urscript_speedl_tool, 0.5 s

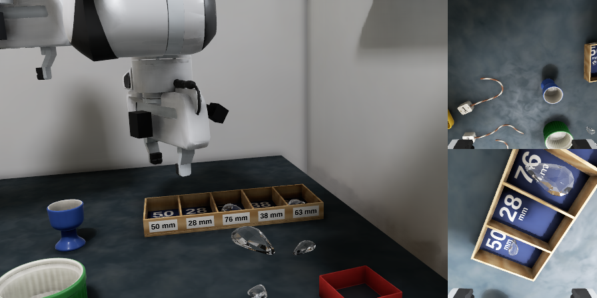R -93 163 645, -1 100 -1, 56 -1 -83, 80. L -310 17 637, 0 100 0, 100 0 -2, 80. Camera 267, -1 22 97, 100 4 0

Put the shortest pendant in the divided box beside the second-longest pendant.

speedl(in_tool([-0.021, -0.024, 0.022, 0.00, 0.02, 0.07]), a=5) # right
rq_move(0) # right
speedl(in_tool([0.000, 0.000, 0.000, 0.00, 0.00, 0.00]), a=5) # left
rq_move(0) # left
